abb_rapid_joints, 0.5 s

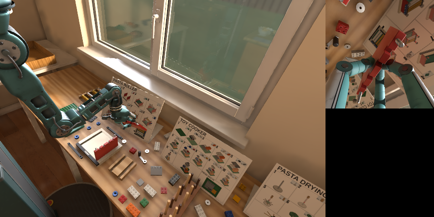R joints -5 4 107 -15 -113 -22, 475 6 195, 57 4 -82, 74 42 53, 5, tips 0 -20 152, 5 3 151, -6 3 148. Torso joints 777. Base. Camera 105 -622 918, 53 55 -64, 77 -63 10
MoveAbsJ [-5.1,4.0,106.6,-15.2,-113.2,-21.8], vmax, fine, tool0;
g_MoveTo 5.1;
Set_thumb [0.0,-19.5,152.4];
Set_index [5.4,3.1,151.1];
Set_middle [-6.0,3.4,148.4];
Set_torso [776.8];
Set_base [0.0,0.0,0.0];

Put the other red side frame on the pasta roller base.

MoveAbsJ [-6.9,2.9,106.9,14.7,-113.0,21.6], vmax, fine, tool0;
g_MoveTo 7.8;
Set_thumb [0.0,3.3,140.4];
Set_index [-17.6,-10.9,132.1];
Set_middle [11.0,-6.5,135.4];
Set_base [-0.1,0.0,0.0];
